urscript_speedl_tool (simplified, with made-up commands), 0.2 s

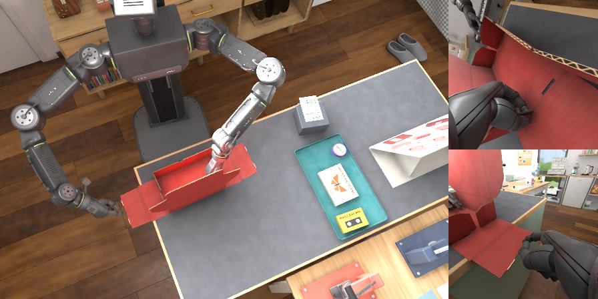R -388 1415 321, 46 79 41, 59 8 -81, 0, tips 28 65 80, 24 93 102, 5 34 53, -8 32 50, -19 31 46. L 16 1425 443, 40 89 -23, 83 -24 50, 0, tips 13 -35 104, 18 -44 100, 5 -46 95, -10 -90 102, -24 -87 87. Base. Camera 1440, 2 93 36, 100 -3 0

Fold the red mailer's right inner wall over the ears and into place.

right: speedl(in_tool([-0.024, 0.021, 0.110, -0.01, 0.24, 0.04]), a=5)
right: rq_move(255)
right: set_thumb([0.000, 0.000, 0.000])
right: set_index([0.000, 0.000, 0.000])
right: set_middle([0.000, 0.000, 0.000])
right: set_ring([0.000, 0.000, 0.000])
right: set_little([0.000, 0.000, 0.000])
left: speedl(in_tool([0.000, 0.000, 0.000, 0.00, 0.00, 0.00]), a=5)
left: rq_move(255)
left: set_thumb([0.000, 0.000, 0.000])
left: set_index([0.000, 0.000, 0.000])
left: set_middle([0.000, 0.000, 0.000])
left: set_ring([0.000, 0.000, 0.000])
left: set_little([0.000, 0.000, 0.000])
set_base([0.000, 0.000, 0.00])
